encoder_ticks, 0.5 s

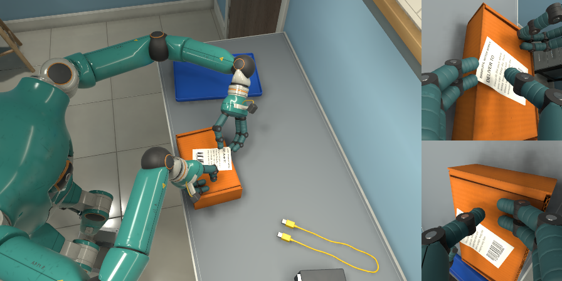R joints 121 51 -70 109 72 -75 -123, 561 25 86, 46 29 -84, -72 -43 -54, 14, tips 0 -17 145, 12 14 146, -12 15 146. L joints 96 66 -48 72 -48 80 -116, 603 150 93, -9 -82 -57, -75 -32 58, 30, tips 0 24 145, 12 -23 147, -12 -24 147. Torso joints 313. Base. Camera 614 -441 991, -6 56 -83, 99 12 1
3429,2627,1255,3292,2863,1189,653,14,0,-17,145,12,14,146,-12,15,146,3139,2803,1507,2870,1508,2959,729,30,0,24,145,12,-23,147,-12,-24,147,313,0,0,2048

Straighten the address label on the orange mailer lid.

3426,2625,1252,3291,2860,1192,654,19,0,-17,146,12,20,148,-12,19,148,3099,2803,1536,2859,1574,2942,757,29,0,24,145,12,-24,147,-12,-20,146,313,0,0,2048
